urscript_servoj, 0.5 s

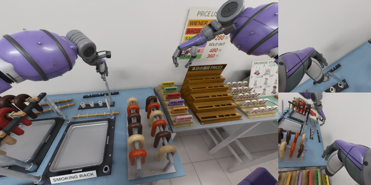R joints 128 75 -80 81 112 -81 -36, 509 -401 1115, 0 0 -100, 71 71 0, 30, tips 15 24 124, 24 70 125, 7 69 125, -10 40 66. L joints 122 15 -89 70 66 -64 47, 669 -21 1042, 5 -1 -100, -97 25 -5, 28, tips 15 -25 124, 23 -68 125, 7 -68 125, -10 -40 66. Torso joints 420. Base. Camera 169 -32 1311, 71 -28 -64, -37 -93 0
servoj([2.2310, 1.3044, -1.3932, 1.4145, 1.9516, -1.4132, -0.6314]) # right
rq_move(175) # right
set_thumb([0.015, 0.024, 0.124]) # right
set_index([0.024, 0.070, 0.125]) # right
set_middle([0.007, 0.069, 0.125]) # right
set_ring([-0.010, 0.040, 0.066]) # right
servoj([2.1336, 0.2536, -1.5612, 1.2211, 1.1531, -1.1200, 0.8214]) # left
rq_move(181) # left
set_thumb([0.015, -0.025, 0.124]) # left
set_index([0.023, -0.068, 0.125]) # left
set_middle([0.007, -0.068, 0.125]) # left
set_ring([-0.010, -0.040, 0.066]) # left
set_torso([0.420])
set_base([0.000, 0.000, 0.0000])

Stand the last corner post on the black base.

servoj([2.2290, 1.3051, -1.3941, 1.4150, 1.9519, -1.4116, -0.6321]) # right
set_thumb([0.015, 0.025, 0.124]) # right
set_index([0.024, 0.070, 0.126]) # right
set_ring([-0.010, 0.041, 0.066]) # right
servoj([2.0777, 0.2585, -1.6089, 1.2258, 1.1122, -1.0472, 0.8612]) # left
set_thumb([0.014, -0.026, 0.124]) # left
set_ring([-0.010, -0.041, 0.065]) # left
set_base([0.000, 0.000, 0.0001])
